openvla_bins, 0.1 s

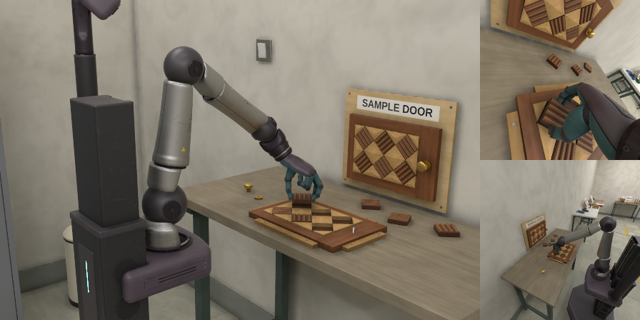R 186 107 1638, 2 97 25, 99 1 -12, 51, tips 15 13 125, 24 80 126, 7 80 125, -10 43 56, -22 41 51. Base. Camera 1377, 0 -97 -26

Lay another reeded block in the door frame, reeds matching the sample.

128 128 128 128 128 128 97 128 128 128 128 128 128 128 128 128 128 128 128 128 128 128 128 128 128
